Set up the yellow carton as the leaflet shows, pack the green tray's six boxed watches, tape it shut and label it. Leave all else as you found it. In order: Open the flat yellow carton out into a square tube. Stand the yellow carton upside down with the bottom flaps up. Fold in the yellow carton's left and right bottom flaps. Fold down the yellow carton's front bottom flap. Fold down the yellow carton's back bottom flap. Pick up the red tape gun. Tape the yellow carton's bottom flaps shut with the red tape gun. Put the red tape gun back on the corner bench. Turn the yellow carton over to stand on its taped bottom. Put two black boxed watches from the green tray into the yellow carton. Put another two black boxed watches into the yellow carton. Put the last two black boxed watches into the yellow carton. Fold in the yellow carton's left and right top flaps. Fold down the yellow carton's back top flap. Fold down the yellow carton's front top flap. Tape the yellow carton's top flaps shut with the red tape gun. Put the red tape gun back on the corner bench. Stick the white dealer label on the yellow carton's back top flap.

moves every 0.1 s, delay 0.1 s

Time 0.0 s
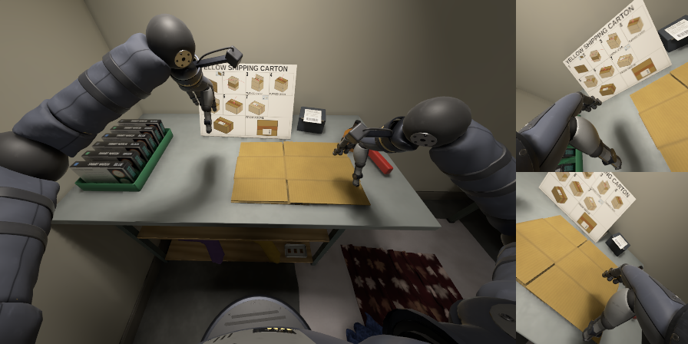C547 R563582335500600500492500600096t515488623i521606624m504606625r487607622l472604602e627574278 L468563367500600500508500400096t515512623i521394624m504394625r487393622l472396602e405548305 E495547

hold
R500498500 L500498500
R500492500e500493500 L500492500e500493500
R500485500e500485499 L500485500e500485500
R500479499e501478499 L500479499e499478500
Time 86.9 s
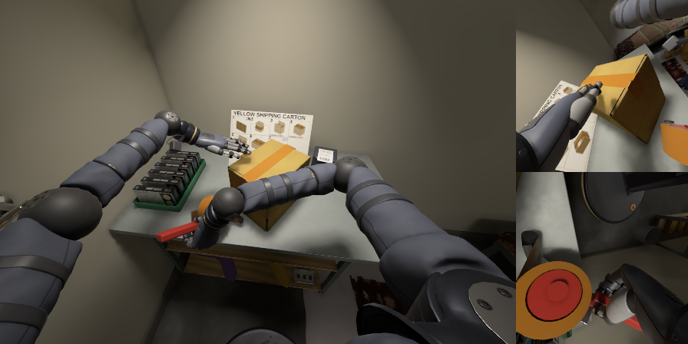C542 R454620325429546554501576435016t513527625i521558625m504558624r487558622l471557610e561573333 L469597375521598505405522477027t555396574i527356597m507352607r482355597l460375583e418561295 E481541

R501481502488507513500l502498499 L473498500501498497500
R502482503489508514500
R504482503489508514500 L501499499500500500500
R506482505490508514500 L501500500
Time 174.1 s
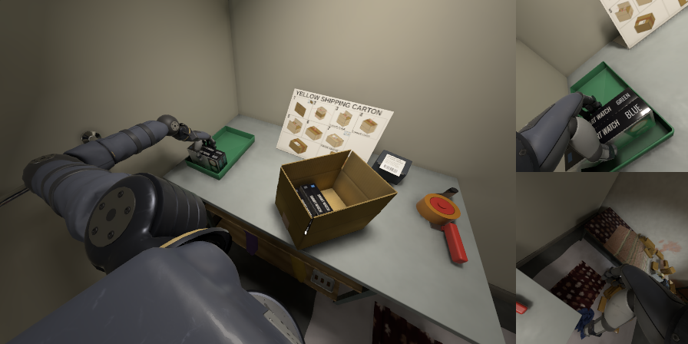C548 R666581251486599507590515458091t515494624i521599625m504599625r487599622l472600605e623542183 L444632402506600496445500417060t515496624i521417625m504424625r488426622l473425609e395569313 E548548

Lt500479499i500509500m500503499r500502499
Lt501478498i500510499m501507498r500504499
Lt500480498r500505499
Lt500478498i499511499m500511498l500502500
hold
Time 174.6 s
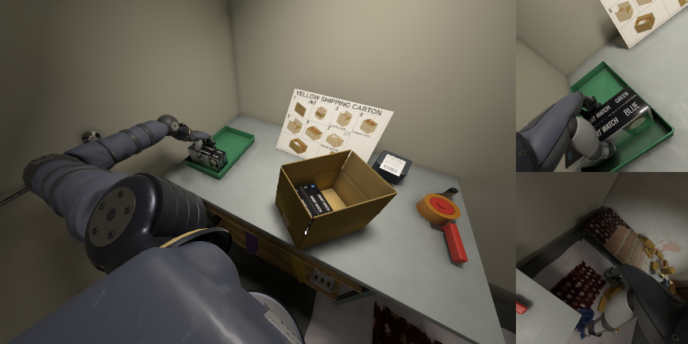C548 R666581251486599507590515458091t515494624i521599625m504599625r487599622l472600605e623542183 L444632402506600496445500417054t516491624i521421625m504422625r487424622l473424609e395569313 E548548

Lm500510498
Lr501505499l500501500
Ll500501500
hold
Ll500501500
hold
Lt499478498
Lt499477498
Lt499477497
Lr500504499
hold
Lt498477497
hold
Li500510499
hold
hold
Ll499501500
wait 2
Ll501500500
hold
Lt498478497
Ll499501500
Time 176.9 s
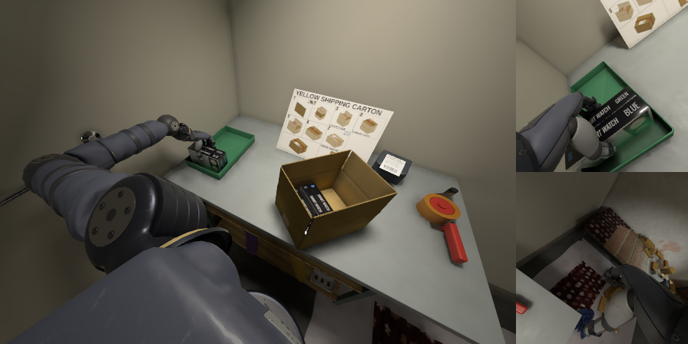C548 R666581251486599507590515458091t515494624i521599625m504599625r487599622l472600605e623542183 L444632402506600496445500417054t515491624i521422626m504423626r487425622l472426609e395569313 E548548

Lt497478497
hold
Lt497477497
Ll501500500
hold
hold
Ll500501500
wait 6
L500499499
L499499499
hold
hold
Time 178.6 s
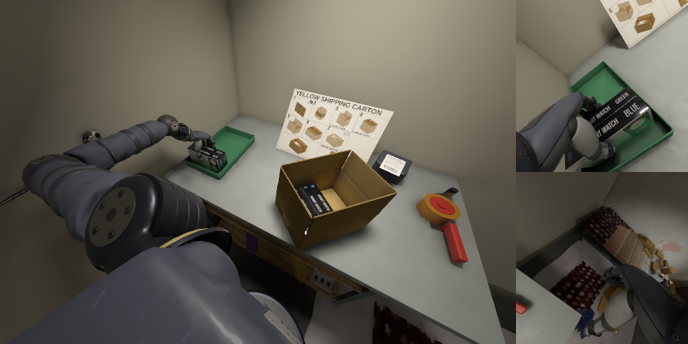C548 R666581251486599507590515458091t515494624i521599625m504599625r487599622l472600605e623542183 L444632401506600496445500417054t515491624i521422626m504423626r487425622l472426609e395569313 E548548

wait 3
Ll499501500
L500497500
L500490500
L501482500
L501474500t499477497r500504500l501500500
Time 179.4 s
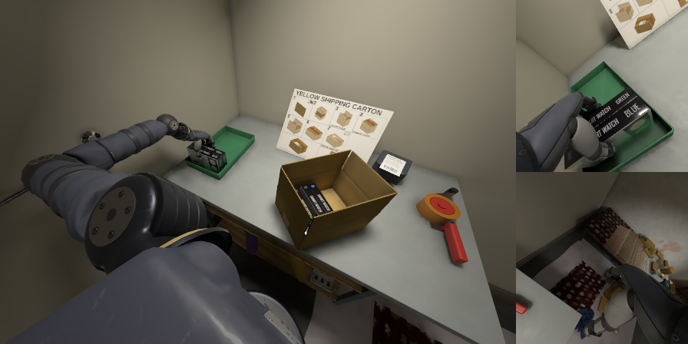C548 R666580251486599507590515458091t515494624i521599625m504599625r487599622l472600605e623542183 L444630401506600496445500417054t514491624i521422626m504423626r487425622l472426609e395568312 E548548

L500468499
L500463499i500509498e498497497
L507462497500501500500l500501500e500498501
L525465492499504500500r501505499l500502500
